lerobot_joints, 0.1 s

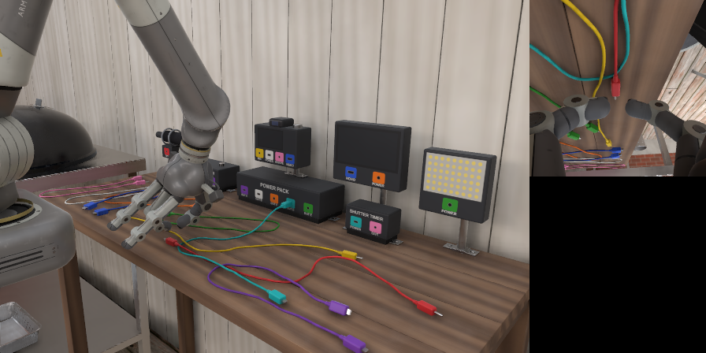R joints 48 16 30 135 2 50 138, 389 -22 45, -8 36 -93, -100 0 8, 17, tips 0 -21 158, 30 125 157, 0 19 160, -30 125 157. Torso joints 718. Base. Camera -116 -783 392, 70 67 -25, 69 -72 0
{"j1.pos": 47.6, "j2.pos": 16.5, "j3.pos": 30.5, "j4.pos": 134.6, "j5.pos": 2.3, "j6.pos": 49.9, "j7.pos": 138.2, "grip.pos": 11, "thumb_x.pos": 0.0, "thumb_y.pos": -21.1, "thumb_z.pos": 157.9, "index_x.pos": 30.3, "index_y.pos": 124.8, "index_z.pos": 156.8, "middle_x.pos": 0.0, "middle_y.pos": 19.1, "middle_z.pos": 159.8, "ring_x.pos": -30.3, "ring_y.pos": 124.8, "ring_z.pos": 156.9, "t1.pos": 718.3, "forward.pos": 0.0, "left.pos": 0.0, "turn_left.pos": 0.0}

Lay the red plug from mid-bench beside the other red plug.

{"j1.pos": 44.9, "j2.pos": 15.9, "j3.pos": 29.8, "j4.pos": 135.5, "j5.pos": 0.9, "j6.pos": 47.3, "j7.pos": 142.1, "grip.pos": 12, "thumb_x.pos": 0.0, "thumb_y.pos": -21.6, "thumb_z.pos": 157.9, "index_x.pos": 30.3, "index_y.pos": 125.0, "index_z.pos": 156.6, "middle_x.pos": 0.0, "middle_y.pos": 19.3, "middle_z.pos": 160.0, "ring_x.pos": -30.3, "ring_y.pos": 124.9, "ring_z.pos": 157.0, "t1.pos": 718.3, "forward.pos": 0.0, "left.pos": 0.0, "turn_left.pos": 0.0}
